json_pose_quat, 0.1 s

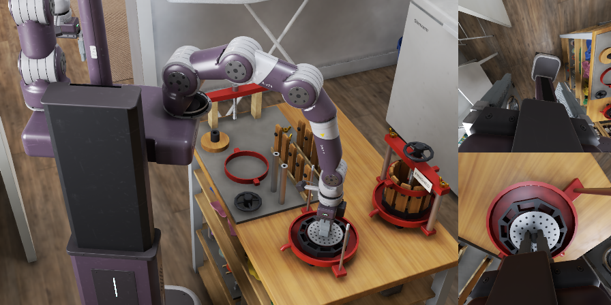R -33 -591 75, -1 -1 -100, -97 26 0, 13. L 346 225 386, 0 0 -100, 0 -100 0, 94. Base. Camera -1302 -405 1408, 77 6 -64, 8 -100 1
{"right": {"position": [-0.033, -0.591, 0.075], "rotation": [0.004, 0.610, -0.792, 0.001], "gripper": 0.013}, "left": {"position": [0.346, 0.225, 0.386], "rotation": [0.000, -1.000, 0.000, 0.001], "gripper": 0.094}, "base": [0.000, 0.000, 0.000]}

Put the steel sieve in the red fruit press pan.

{"right": {"position": [-0.030, -0.590, 0.073], "gripper": 0.000}, "left": {"position": [0.345, 0.225, 0.386]}}
